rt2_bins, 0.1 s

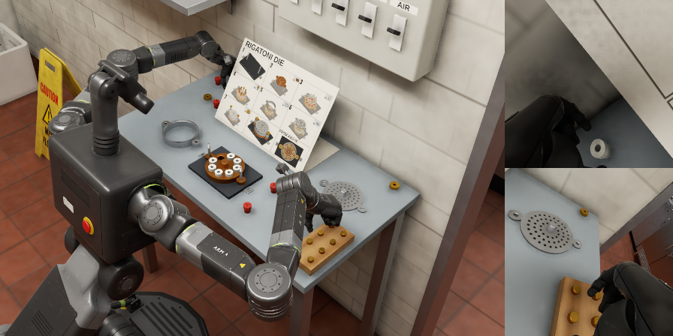R 441 -398 69, 0 0 -100, 95 -32 0, 37, tips 15 11 124, 15 82 126, 6 44 74, -10 40 66, -22 39 60. L 746 321 45, 0 0 -100, -100 2 0, 32, tips 15 -13 125, 15 -77 125, 7 -43 74, -10 -40 66, -21 -39 60. Base. Camera -430 -1054 1245, 51 54 -67, 73 -68 0

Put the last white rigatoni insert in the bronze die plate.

0 128 128 128 128 128 128 156 128 128 128 128 128 128 128 128 128 128 128 128 128 128 128 128 128 125 128 128 128 202 128 125 128 128 131 128 128 128 128 128 128 128 128 128 128 128 128 128
